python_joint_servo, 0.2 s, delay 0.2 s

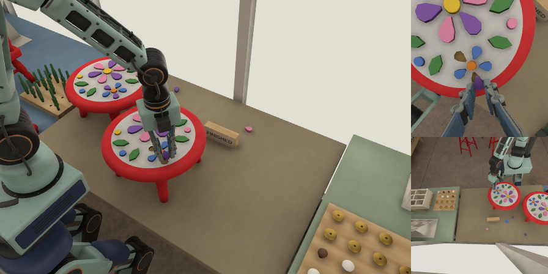R joints 23 8 -20 131 4 40 -99, 284 -225 207, 1 -1 -100, 80 -60 1, 19. Torso joints 323. Base. Camera -166 -657 917, 57 38 -73, 54 -84 -1
arm.servo_j([0.398, 0.143, -0.343, 2.295, 0.069, 0.703, -1.721])
arm.gripper.move(0.019)
torso.move(0.323)
base.move(0.000, 0.000, 0.000)

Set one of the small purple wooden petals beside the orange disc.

arm.servo_j([0.396, 0.151, -0.337, 2.313, 0.070, 0.687, -1.730])
arm.gripper.move(0.000)
